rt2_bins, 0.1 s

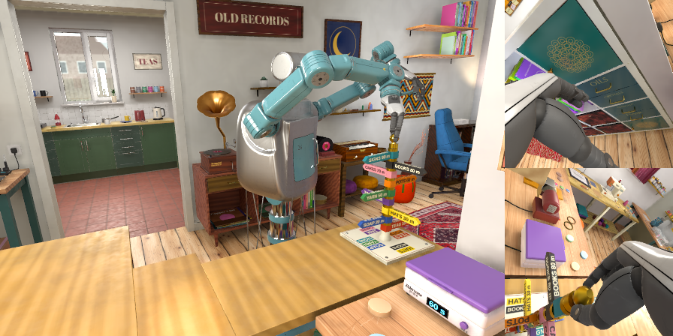R 513 -123 386, 1 0 -100, 32 -95 1, 16, tips 14 24 124, 15 66 125, 7 44 63. L 468 229 495, 0 0 -100, -100 0 0, 96, tips 15 12 123, 21 -106 124, 4 -106 125. Base. Camera 716 -1180 559, -58 77 -26, 80 59 -3

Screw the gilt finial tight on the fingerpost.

0 128 128 128 128 129 161 208 128 127 128 128 128 128 128 128 128 128 128 128 128 128 128 0 128 128 128 128 128 128 128 128 128 128 128 128
